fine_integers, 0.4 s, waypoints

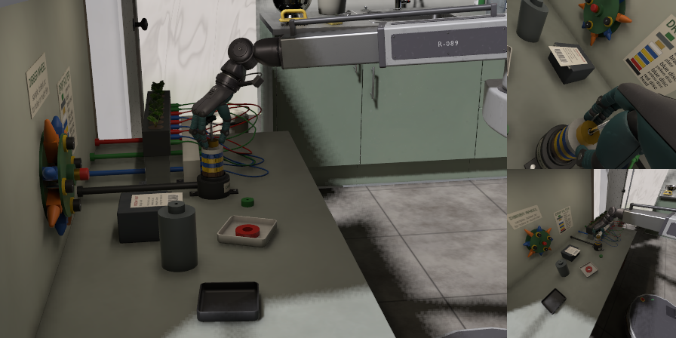R 791 -174 942, -1 1 -100, 90 43 -1, 36, tips 14 21 121, 24 71 122, 6 72 122, -8 28 65, -17 31 56. Camera 907 1580 1486, -12 -94 -33, -99 13 -2
79069,-17401,94161,-16726,-26376,-20,3587,1438,2083,12063,2422,7148,12242,612,7193,12221,-764,2826,6483,-1713,3075,5645

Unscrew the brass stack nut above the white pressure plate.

79118,-17484,94222,-26492,-16808,53,3769,1529,2052,12234,2422,7297,12242,613,7383,12322,-864,3026,7375,-1719,3155,6791
